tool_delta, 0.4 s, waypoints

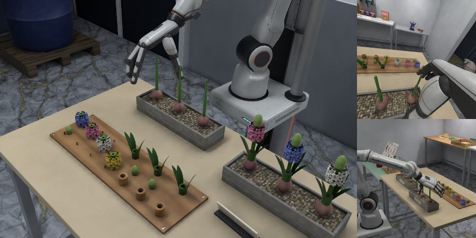R -55 626 1128, 6 94 -34, -96 -3 -27, 136, tips 21 -16 175, 30 149 177, 6 149 178, -18 150 173, -40 147 146. Base. Camera 764, 2 58 81, 100 -3 0

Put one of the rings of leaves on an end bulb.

R504500490500500500479t500518501i500484502m500488500r500489500l501492505 B500500500
